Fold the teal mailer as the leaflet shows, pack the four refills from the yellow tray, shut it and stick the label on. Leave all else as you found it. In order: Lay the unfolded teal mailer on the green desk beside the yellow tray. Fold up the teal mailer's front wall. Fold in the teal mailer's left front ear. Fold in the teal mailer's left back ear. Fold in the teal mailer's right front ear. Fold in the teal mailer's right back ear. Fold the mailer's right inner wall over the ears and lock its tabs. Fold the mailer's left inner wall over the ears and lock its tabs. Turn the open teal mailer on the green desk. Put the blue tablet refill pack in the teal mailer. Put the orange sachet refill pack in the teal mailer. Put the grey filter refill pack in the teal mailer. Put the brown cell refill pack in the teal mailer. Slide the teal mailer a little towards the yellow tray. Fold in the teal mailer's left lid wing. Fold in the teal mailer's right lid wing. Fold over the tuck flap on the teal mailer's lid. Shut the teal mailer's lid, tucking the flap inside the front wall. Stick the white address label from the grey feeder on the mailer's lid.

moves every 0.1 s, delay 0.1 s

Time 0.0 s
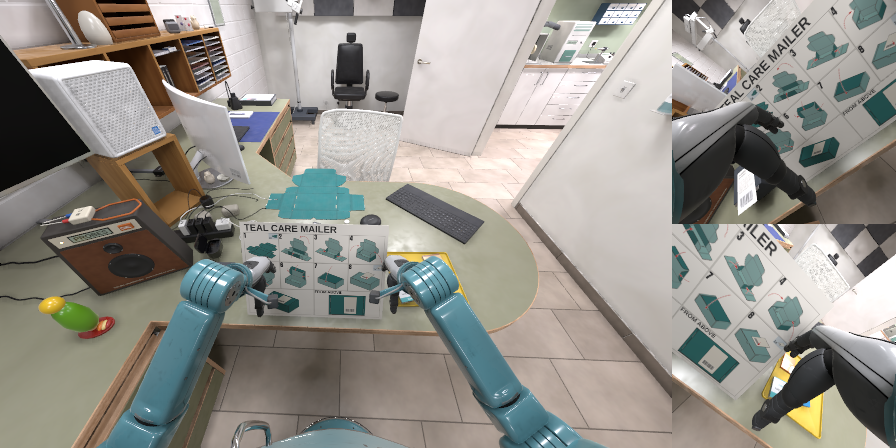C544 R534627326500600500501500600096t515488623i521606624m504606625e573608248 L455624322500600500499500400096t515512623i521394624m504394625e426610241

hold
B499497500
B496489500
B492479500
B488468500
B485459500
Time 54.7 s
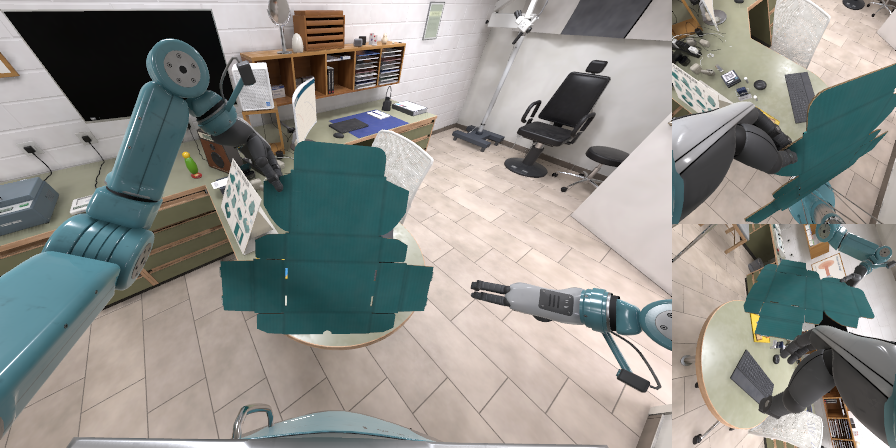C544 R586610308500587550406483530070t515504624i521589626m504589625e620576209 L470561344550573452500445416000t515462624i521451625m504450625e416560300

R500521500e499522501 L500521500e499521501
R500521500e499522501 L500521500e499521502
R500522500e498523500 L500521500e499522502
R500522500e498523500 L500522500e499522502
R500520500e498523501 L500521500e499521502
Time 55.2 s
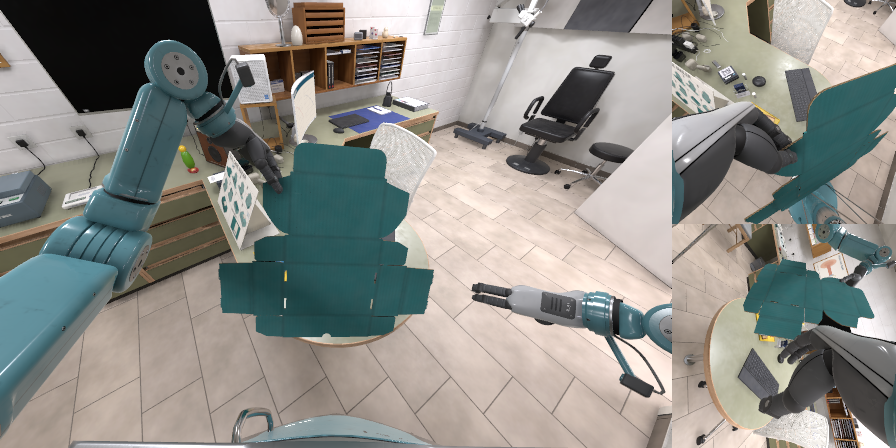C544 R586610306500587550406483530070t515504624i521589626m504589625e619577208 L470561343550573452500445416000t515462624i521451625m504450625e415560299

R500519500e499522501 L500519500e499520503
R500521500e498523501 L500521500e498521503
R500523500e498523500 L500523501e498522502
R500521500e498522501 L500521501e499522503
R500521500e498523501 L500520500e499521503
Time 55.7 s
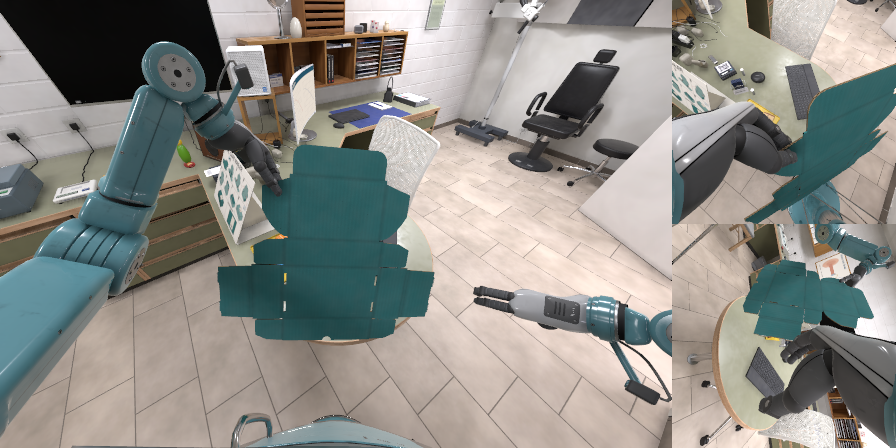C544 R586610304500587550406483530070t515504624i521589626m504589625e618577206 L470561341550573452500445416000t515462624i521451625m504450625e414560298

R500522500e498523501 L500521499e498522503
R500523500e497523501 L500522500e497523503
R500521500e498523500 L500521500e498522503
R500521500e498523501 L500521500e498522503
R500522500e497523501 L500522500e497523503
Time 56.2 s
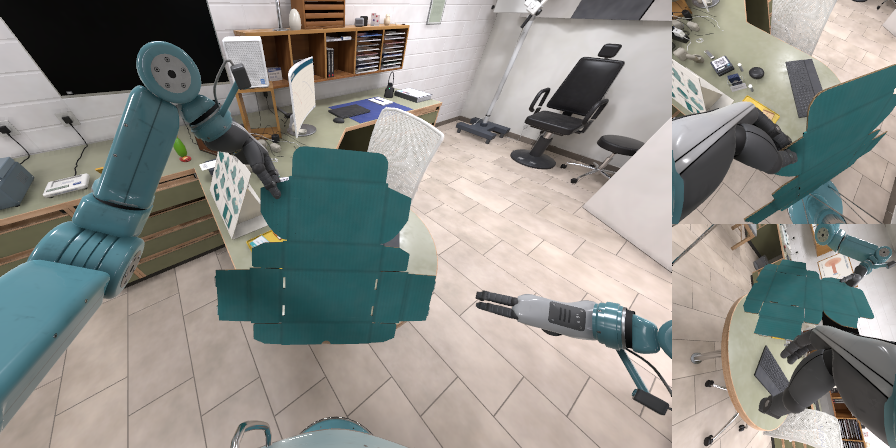C544 R586609302500587550406483530070t515504624i521589626m504589625e617578203 L470560338550573452500445416000t515462624i521451625m504450625e413561297

R500522500e497523500 L500522500e497523503
R500521500e497523500 L500521500e498522504
R500520500e497523500 L500520500e498522504
R500518500e497523501 L500518500e498520505
R500515500e498521501 L500515500e498518506
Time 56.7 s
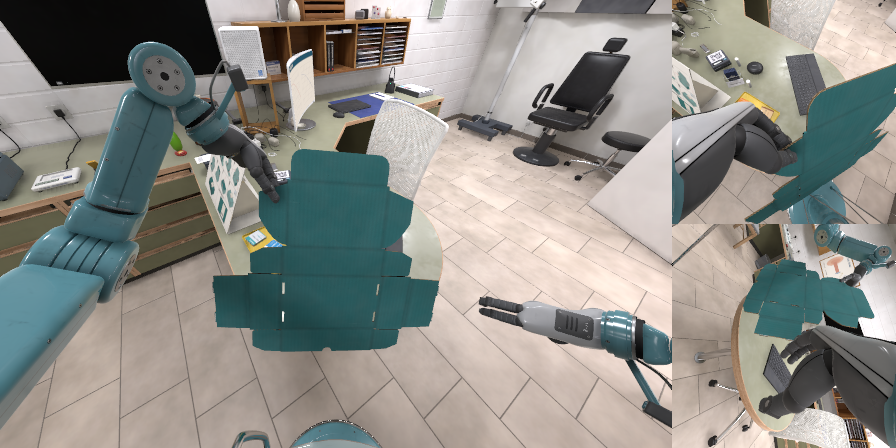C544 R586609298500587550406483530070t515504624i521589626m504589625e615578200 L470560334550573452500445416000t515462624i521451625m504450625e411561295

R500511500e498516501 L500511499e499513504
R500507500e498510500 L500506499e499508502
Re498505500
hold
hold
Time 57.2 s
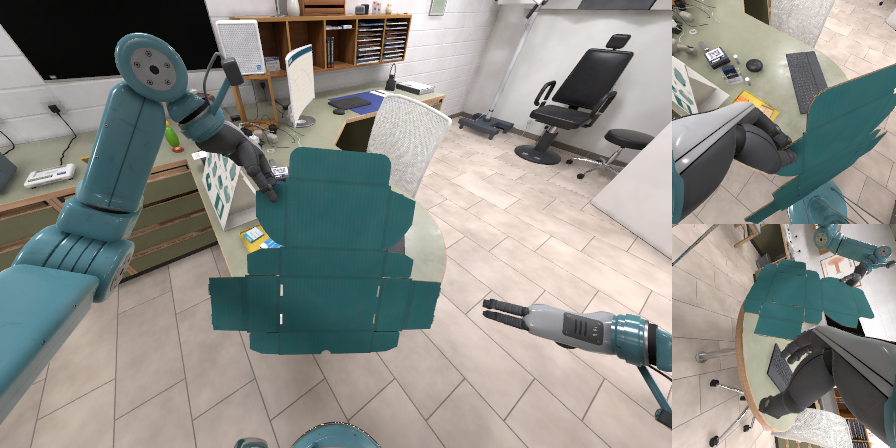C544 R586607297500587550406483530070t515504624i521589626m504589625e614579198 L470558333550573452500445416000t515462624i521451625m504450625e411560295

hold
hold
R478513489504497497500 L499511501500501498500e493504495
R457525479507494495500 L499522502500502497500e486508491
R447529474509493494500 L497527502500502497500e483508489
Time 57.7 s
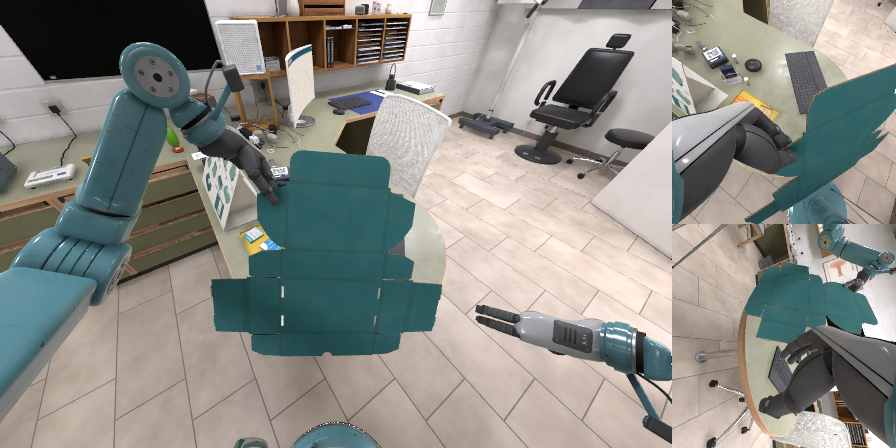C544 R577613292501584554405485525070t515504624i521589626m504589625e609581193 L470563333550572452497445416000t515462624i521451625m504450625e408562293

R447529475509493494500 L498527502500502497500e484507489
R447529478509492494500 L499526503500502496500e485506489
R447528483509492494500 L499527502500502496500e486506489
R445526491509493495500e460518489 L498527503500502496500
R444524500509495496500e455522496 L498527503500502497500
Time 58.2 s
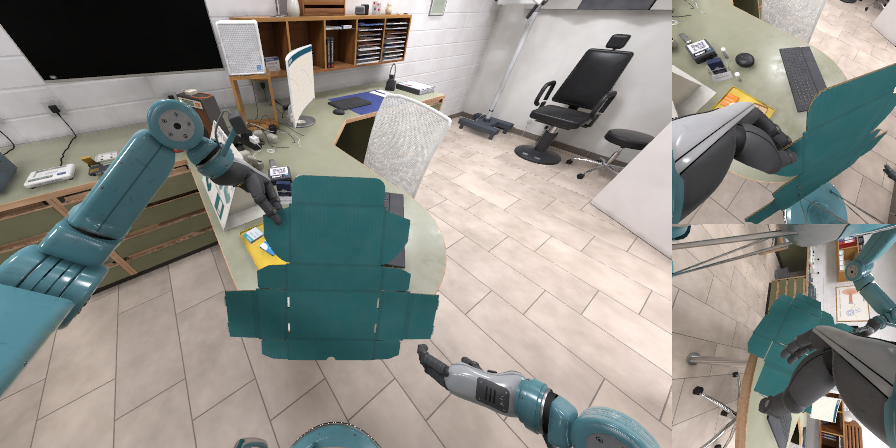C544 R549627283502573568401493511070t515504624i521589626m504589625e590588182 L469577334552569450491446416000t515462624i521451625m504450625e401565288

R443523508509496496500e453524504 L498526503500502497500
R442522513509496495500e460523512 L498524502500502497500
R442522516509495495500e476523521 L499518501
R444521519509495497500e488523530 L500509501501500499500
R447521524506493502500
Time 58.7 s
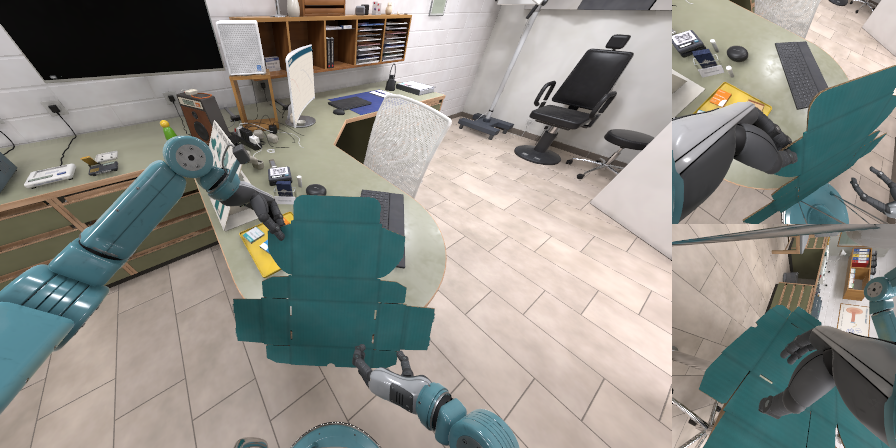C544 R518638291502560580400499503070t515504624i521589626m504589625e572600190 L469587335553567449487447416000t515462624i521451625m504450625e400570284

R453520526502490506500 L500502502
R472516523 L500508512499499500500
R492510518499497502500 L501516522499498501500
R501506512 L501520525500497501500
R502505508 L501523523500497501500
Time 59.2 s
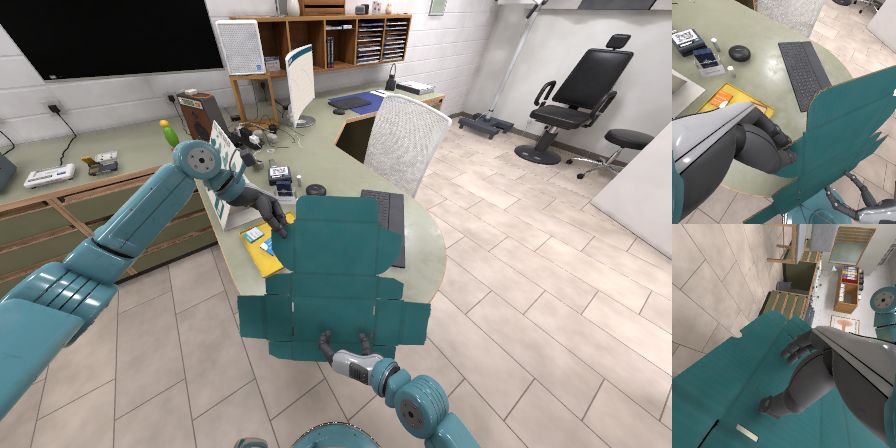C544 R505645301491558581400494494070t515504624i521589626m504589625e571608206 L469593343554567450489446416000t515462624i521450625m504451625e404571287

R501506507 L501526520500497501500t505471486i498520490m501508495
R501506507 L501529518501497502500
R501506506 L501531514500497502500
R501507508t499502501 L502534510500498502500
R501509508t500503501 L503536506500498502500
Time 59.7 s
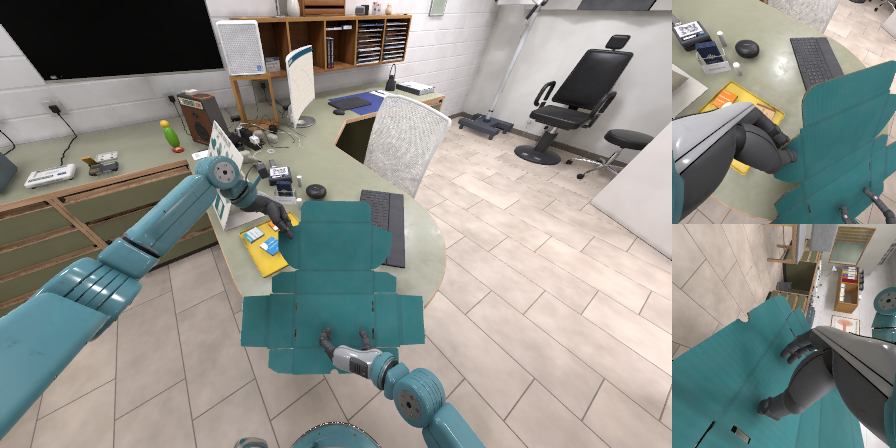C544 R505647303492559581400494494072t515502624i521589625m504589625e571608209 L468607353555569453495446416000t516462624i520449626m504451624e411573289

R502510508t500504501 L503536501500498501500
R502508506 L503524499
Rt503504501 L503510498
Rt503502500 Lt504472487i499520491
Rt503504500i501496500m500498500 L502501498499500501500
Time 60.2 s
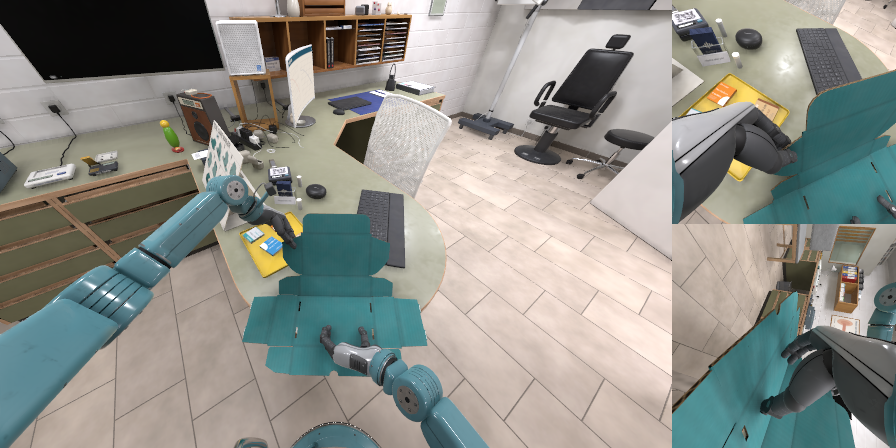C544 R505648305491558581400494494070t512504625i520590625m504589625e572609211 L469616353555570454497447415000t516462624i520450626m503450625e412576288

Rt503508500i501494500m500497500
Rt503510500i501492500
R501504500t503506501i501495501m500499500
R501506500t503501501i501498501m500501500
R501508500t503498500i501499500
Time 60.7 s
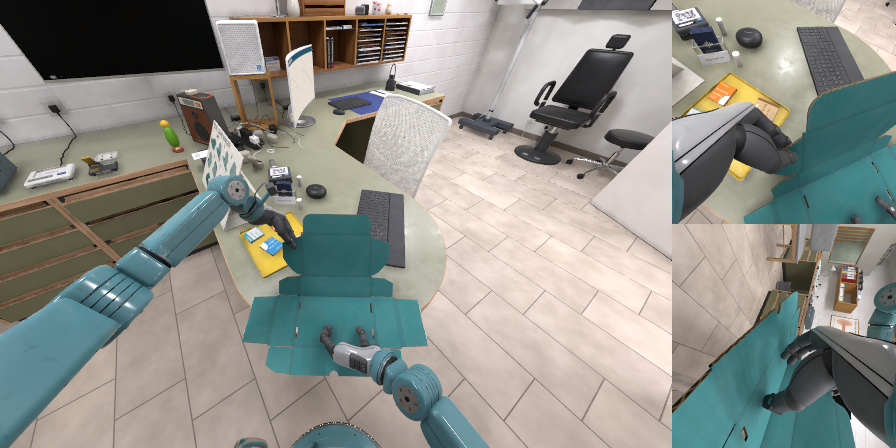C544 R505649305491558581400493494062t512510625i520587626m504587625e573609212 L469616353554570454498446416000t515462624i521451625m503450625e413576288

R502509500t503497500i501500500
R502509500i502501500m500501500
Rt504497500
Rt504496500m500501500
Ri502502500
hold
L501499497501500499500
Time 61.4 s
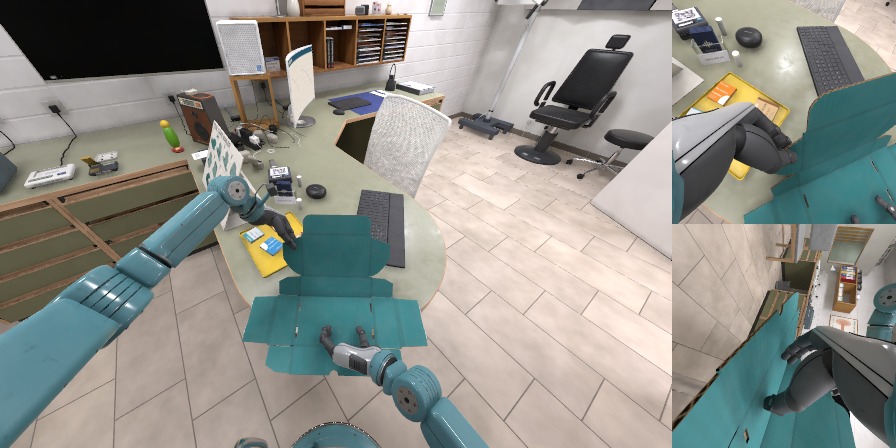C544 R505649305491557581400493494063t511509624i518587625m504588625e573609212 L469617353554570454498446416000t515462624i521451625m503450625e413576288

R502509501i503502500 L500493485508500499500
L500487470516500499500
R502509500 L499486460521500499500
L499489456522500499500
R502509500 L500494454522500499500
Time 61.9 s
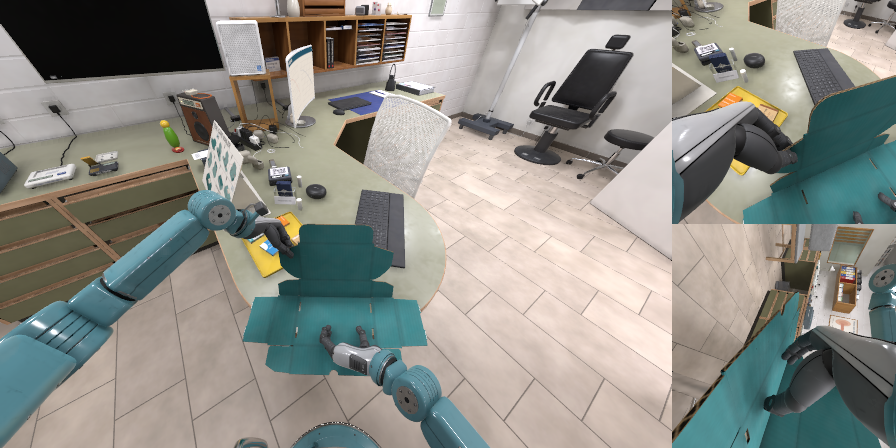C544 R505649305490557581401493493063t510509624i518587625m504588625e573609212 L468612339555580477498473404000t515463624i521451625m503450625e396582271

R502510500 L500498452523501499500
L500504453523501499500
L500509454523501499500
L500514456523500498500
L501518457523500498500
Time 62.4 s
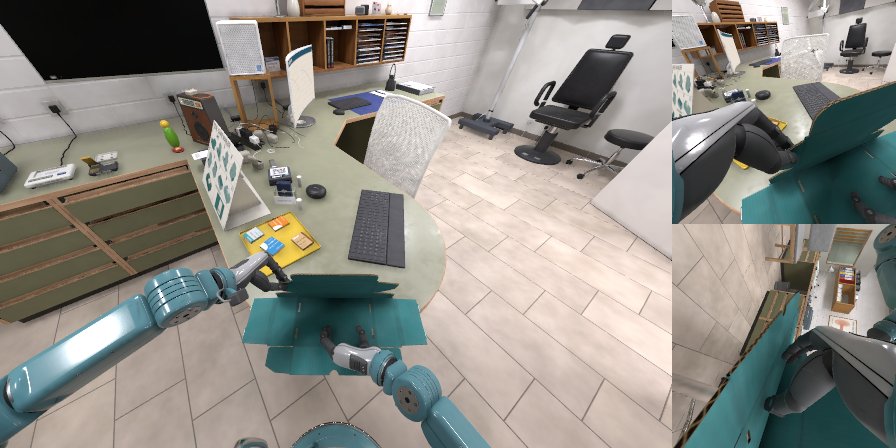C544 R505649305490557581401492493064t510509624i518587625m504588625e574609213 L468615316556582513498517401000t515463624i520451625m503449625e384587240

L501523460522501499500
L501527463523501499500
R502510500 L500533466523500499500
L500538468522500499500
L500532477514500500500
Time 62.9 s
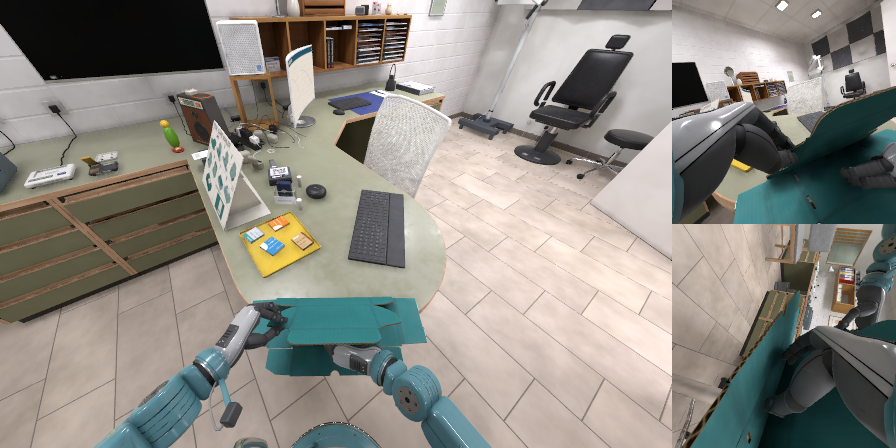C544 R504650306490557581401492493064t509508624i518588625m504589625e574609213 L468627299557567547498558419000t515463624i520451625m503448625e403595198

L500520488
L499511497499500500500
R502510501
L499508499496500501500
R502510501 L499508499
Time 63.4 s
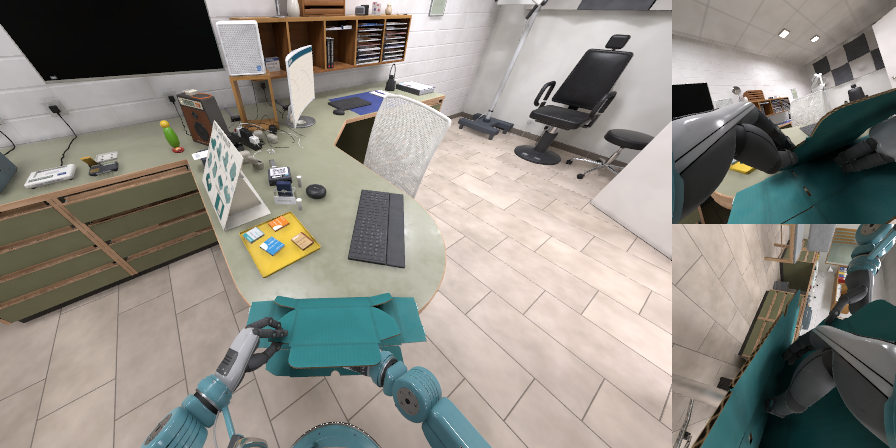C544 R504650305489556582401492493065t508508624i517589625m504589625e575609213 L468630297557564552499564423000t515463624i521450626m503447625e411596192

hold
R502511501
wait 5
L499507500
L500495510490500500500
L500478523482500500500t503470486m502512495
L500468537476501500500e429486587
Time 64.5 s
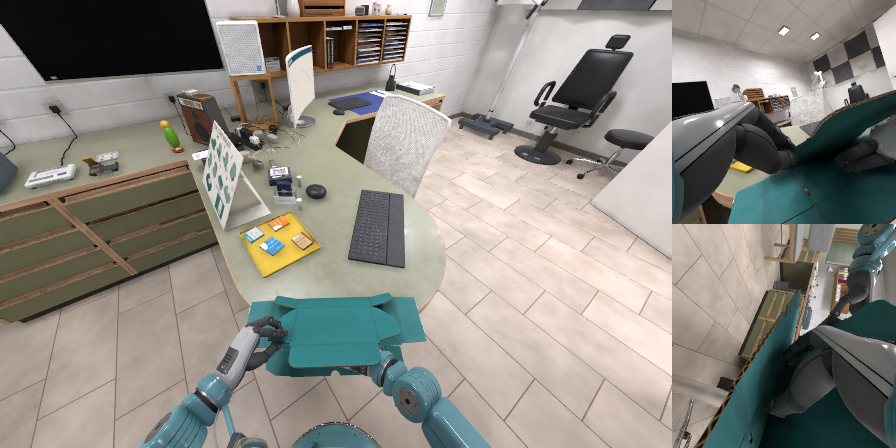C544 R504650306489556582401492493065t508508624i517589625m504589625e574609214 L468627299557567548499559419000t515463624i520451625m503448625e400594201

L501467546473501501500e451488596
L501473552471501502500t504470486i499517492m499507498e482496591
L502478557470501502500m499505498e509506585
L503485556471501501500e523506579
L504492550474501500500m500508496
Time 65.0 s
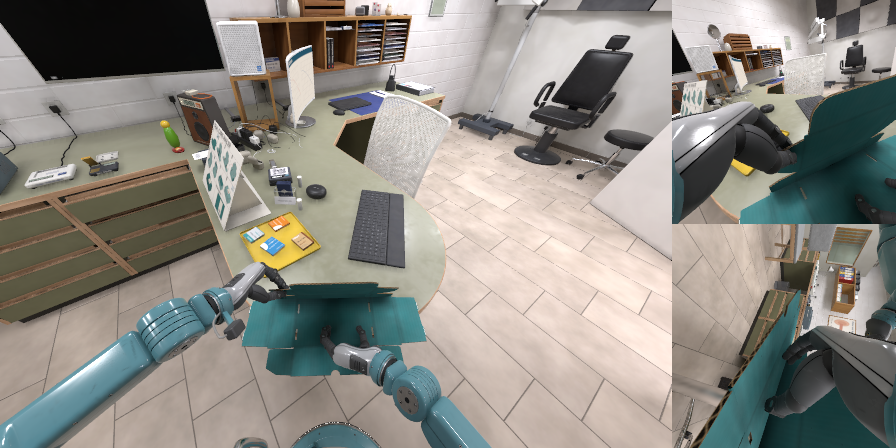C544 R505650306490557582401492493065t509508624i517588625m504589625e574609213 L468613323555583511498514401000t514463624i520451625m505449626e392593246

L504496534482501500500
L503497516491501500500
hold
Lt506471486m501510495
L502499502t505472488i500517492m501509495
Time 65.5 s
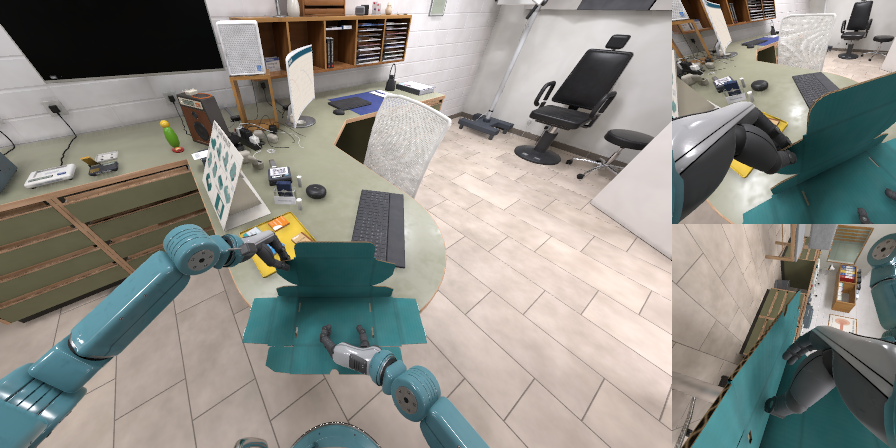C544 R505650306491557582400492494066t509508624i517588625m504589625e573609213 L468611333555583492497492400000t514462624i520451625m504449626e396591259

Lt502486495i500508497m500504498
Lt499500500i500499500m499500500
Lt500501500m500499500
Lt500502500i500498500m500498500
Lt501501499m500497499
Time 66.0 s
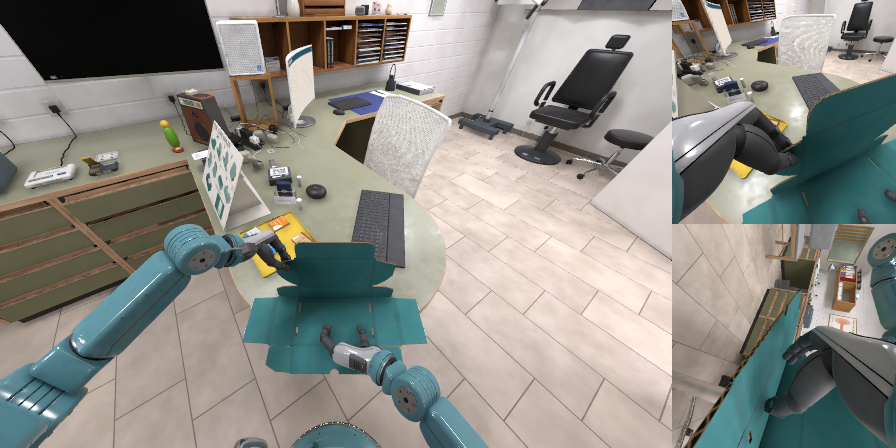C544 R505650306491557582400492494066t509508624i517588625m504589625e573609213 L468611333555583492497492400001t512466624i519451625m504448626e396591259

Lt501502499i500496500m500496500
Lt502507500i500484500m500489500
Lt503511500i501479499m500489500
Lt502508501i501483500
Lt501502500i501494499
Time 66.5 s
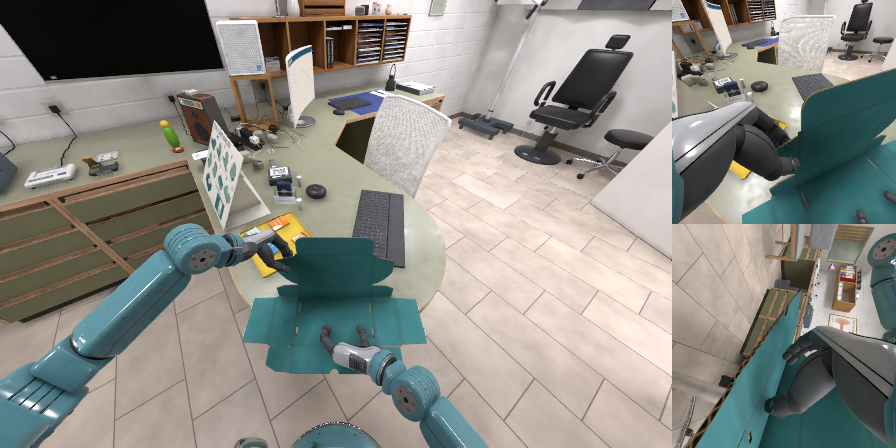C544 R505650306491557582400492494065t509508624i517588625m504589625e573609213 L469611333555583492497493400026t515475624i520433625m504436625e396591259

Lt500497500i501501500
Lt500497500i501502500m500499500
L494492502t500501500i500497500m500496500
L484478503t500499500i500499500m500499500
L473480492507504502500i500501500m500502500
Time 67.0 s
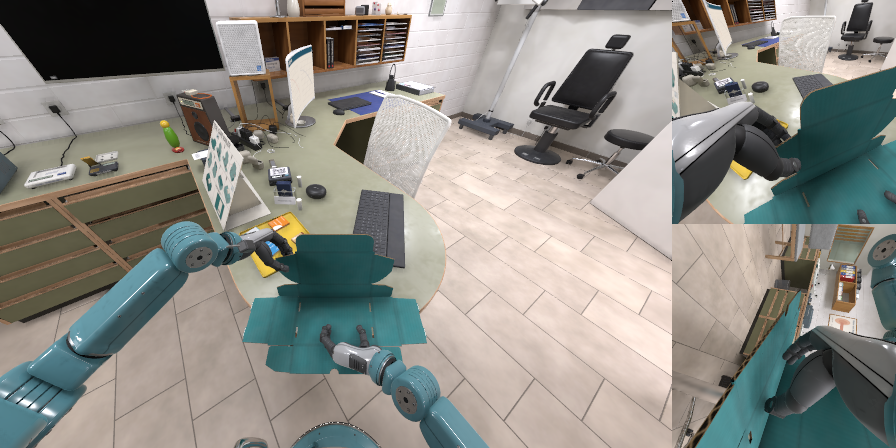C544 R505650306491557582400492494065t509508624i517588625m504589625e573609213 L466607334555583492497493400027t515474624i521432625m504432625e394589259

L466497473516511505500t501491498i500506499m501505499
R502506497 L466511459522516508500t501483495i500511497m501507497
R502498497 L470515456524518509500t502476492i499515495m501508497
R502495497 L479516458524518511500t499505502i500498501m500499501
R501495498t504498500 L488517459523518513500t499506503i500496502m500499502
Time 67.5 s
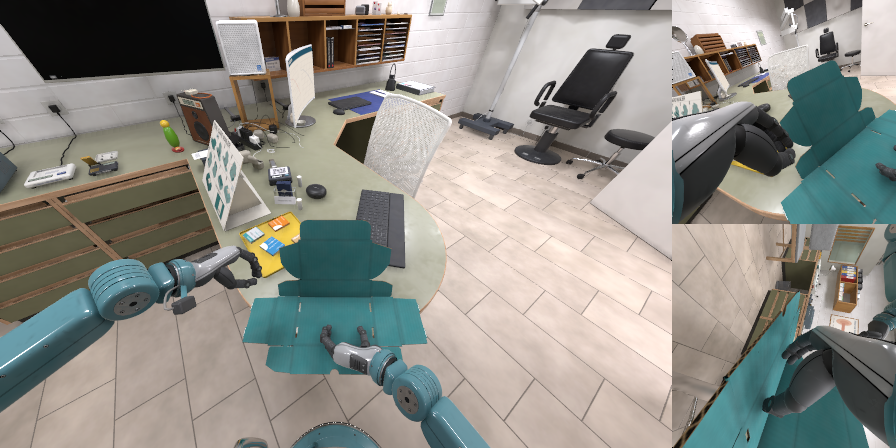C544 R505649305491558581400494494067t514506624i521589625m504589625e573609211 L450610316543589512470527408000t516456620i520444622m505440623e374575233

R500496505493500499500 L495518460522518514500t499515505i501492503m499495502
R500497514484500499500m500501500e495506525 L498519461522519514500
R500497519479501498500t500499500e500506540 L499518463521518513500t500505501
R501498513485501499500 L500512477512511507500
hold
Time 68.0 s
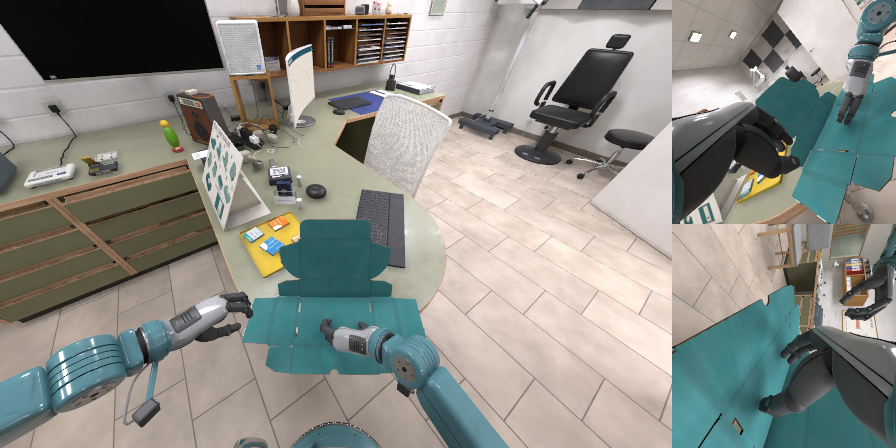C544 R505647310493575566400494496069t515505624i521589625m504589625e572611223 L448618298530589534438545436020t515470624i521436625m504436625e370564218

L500501499500500500500
hold
hold
R499496508494501500500e501501516 L500506489506505504500
R499493517488501500500e500500534 L500512477513511509500
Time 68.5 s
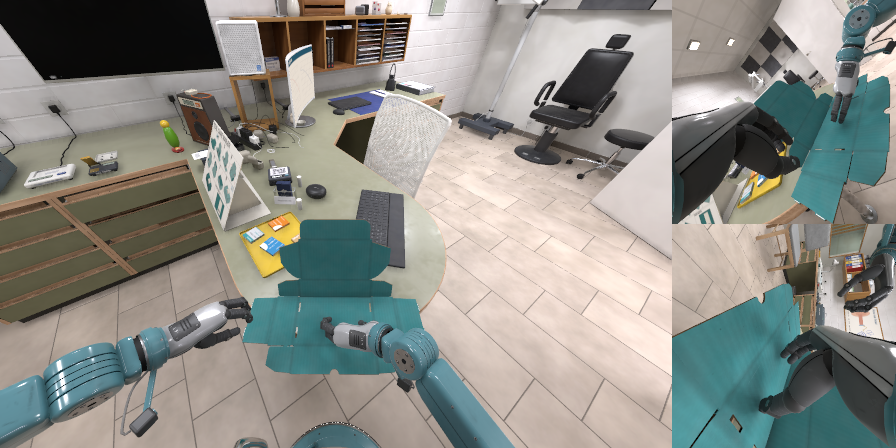C544 R505647311493578563400494497069t515504624i521589625m504589625e572611225 L448619297529588537435546439020t515470624i521436625m504435625e370564217

R499493521482501499500e499498547 L503518470518514512500
R499496521477501498500e499494555 L505522468521516514500
R500497522475501498500e498490559 L510527468523516515500
R501498522477501498500e499485555 L514530471523515516500
R501505514486500499500e499489534 L519532474522514517500
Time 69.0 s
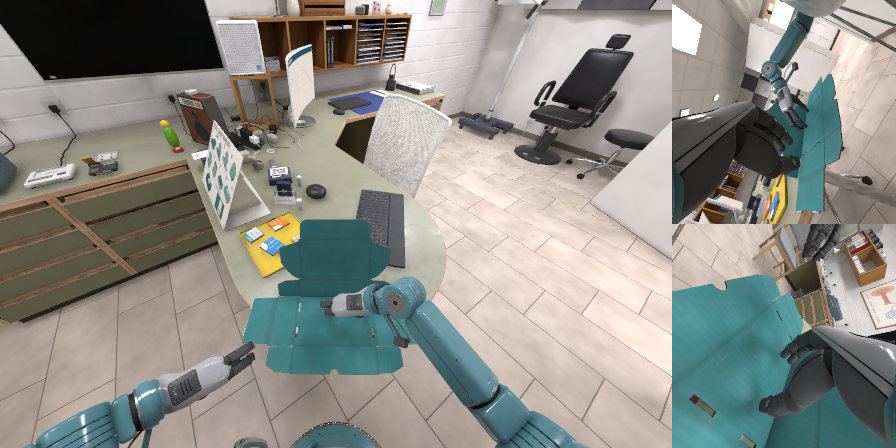C544 R505645321497596529400496500069t515504624i521589625m504589625e571607252 L451631281521576562412542478020t515470624i521436625m504435625e375568204

R501512505495500499500e499496511 L521534476522514518500
R500511499499500500500 L524538479521514516500
L526541484520514513500
L529545490517513510500
Rt502501500 L529545494513511507500
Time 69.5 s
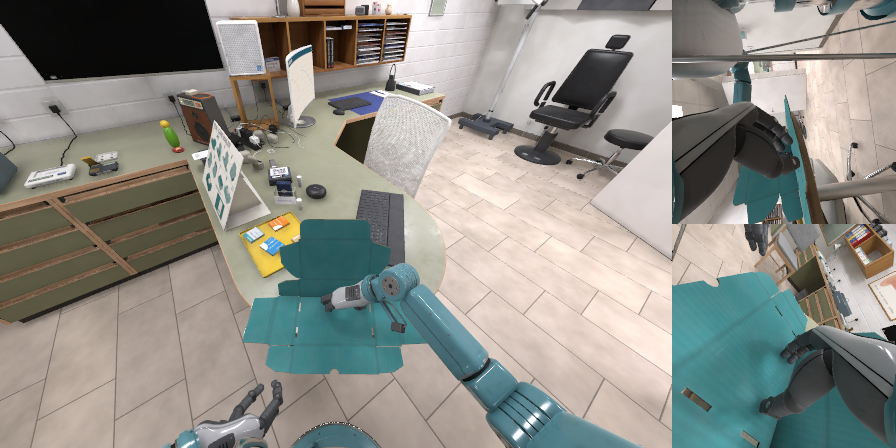C544 R505648322498597524400497500070t514504624i521589625m504589625e571606256 L465651273521553582403519513020t515470624i521436625m504435625e391585197

L519529497507507503500
Rt502501501 L507511500
hold
Rt503502501i500501500 L499500500
R501504500
